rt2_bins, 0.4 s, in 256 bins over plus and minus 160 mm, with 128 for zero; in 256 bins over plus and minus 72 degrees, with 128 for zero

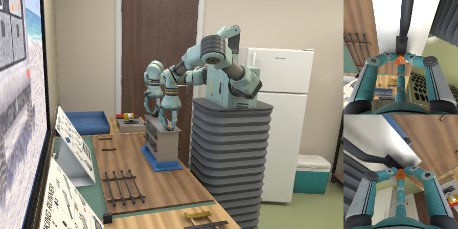R 410 -142 231, -1 0 -100, 27 -96 0, 18, tips 0 -17 146, 15 7 146, -14 8 147. L 404 152 230, 0 0 -100, -81 -58 0, 18, tips 0 17 146, 15 -9 146, -15 -8 146. Base. Camera 814 1435 611, -30 -92 -23, -95 30 4

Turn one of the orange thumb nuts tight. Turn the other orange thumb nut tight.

0 128 128 128 127 127 46 250 128 128 128 128 128 128 128 128 128 128 128 128 128 128 46 249 128 127 128 127 129 127 130 128 127 128 128 128
